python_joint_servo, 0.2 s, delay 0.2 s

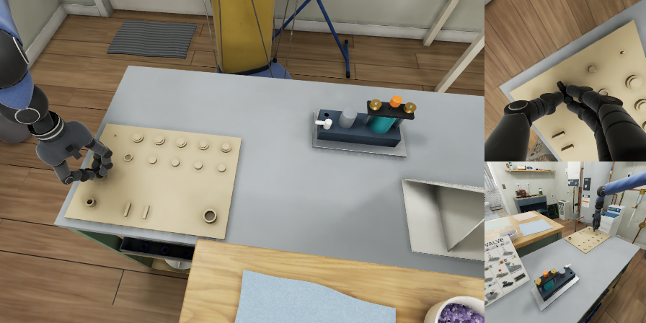R joints 103 60 -121 79 -71 10 -15, 787 -654 57, 0 0 -100, -55 83 0, 3, tips 0 -14 175, 15 11 177, -15 14 177. Torso joints 674. Base. Camera 1214 -357 704, -47 11 -88, 26 96 -2
arm.servo_j([1.792, 1.049, -2.115, 1.375, -1.239, 0.168, -0.262])
arm.gripper.move(0.003)
arm.move_thumb(0.000, -0.014, 0.175)
arm.move_index(0.015, 0.011, 0.177)
arm.move_middle(-0.015, 0.014, 0.177)
torso.move(0.674)
base.move(0.000, 0.000, 0.000)

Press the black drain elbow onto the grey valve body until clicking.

arm.servo_j([1.854, 1.047, -2.131, 1.413, -1.277, 0.181, -0.234])
arm.gripper.move(0.000)
arm.move_thumb(0.000, 0.003, 0.167)
arm.move_index(0.015, -0.002, 0.172)
arm.move_middle(-0.015, -0.002, 0.170)
torso.move(0.673)
